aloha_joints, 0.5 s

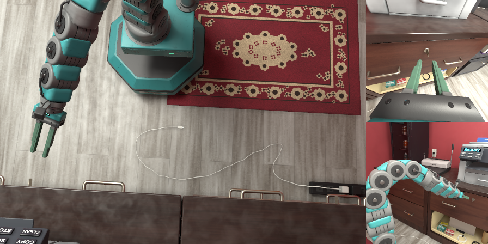R joints 28 -1 -3 32 -55 -4 -128, 587 -255 732, 82 -32 -47, -33 -94 6, 27. Torso joints 177. Camera 663 168 1780, -17 -1 -99, -6 100 0
[0.487, -0.024, -0.059, 0.559, -0.954, -0.065, -2.237, 0.33, 0.177]

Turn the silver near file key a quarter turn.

[0.810, 0.047, -0.098, 0.579, -0.904, -0.328, -2.489, 0.33, 0.177]
